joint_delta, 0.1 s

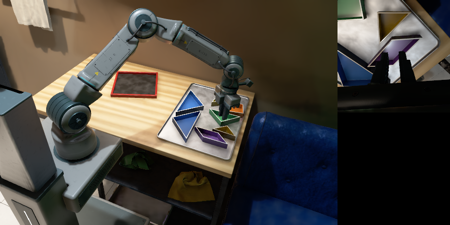R joints 23 49 -48 84 39 65 -35, 420 -461 139, 0 0 -100, -68 -73 0, 16. Torso joints 507. Base. Camera -472 -555 834, 73 27 -63, 38 -92 4

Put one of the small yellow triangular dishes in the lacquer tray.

R505549515430521514576500 B500500500
